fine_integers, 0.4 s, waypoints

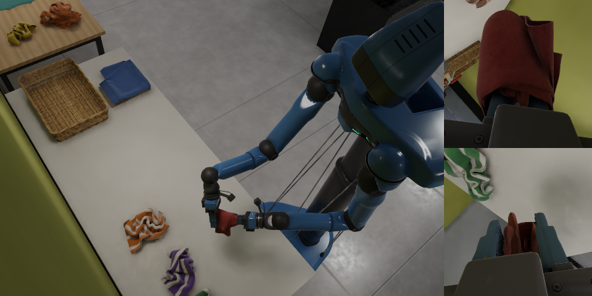R 577 56 1032, 2 58 -81, -46 -72 -52, 39. L 524 70 1058, 89 -38 -25, 43 53 73, 15. Base. Camera 845 631 2554, -22 -51 -83, -95 29 8
57684,5628,103234,-24560,6017,1697,3939,52360,7015,105769,10757,14890,3140,1484,0,0,0

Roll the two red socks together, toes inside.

57696,5625,103211,-24484,5983,1668,3484,52359,6998,105773,10756,14886,3138,1521,-6,-8,-1
